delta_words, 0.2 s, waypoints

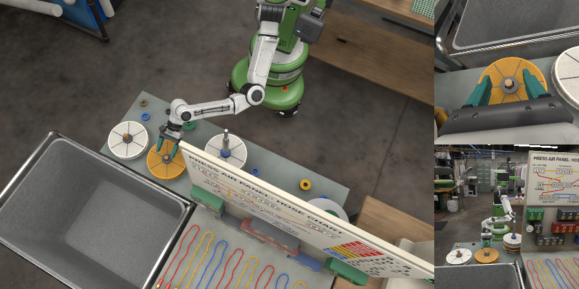R -261 1422 527, -34 61 -71, -90 0 44, 67. Base. Camera 1548, -1 93 37, 100 1 0

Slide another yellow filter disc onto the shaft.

R left 1 down 2 near 3 tipaway 0 B500500500
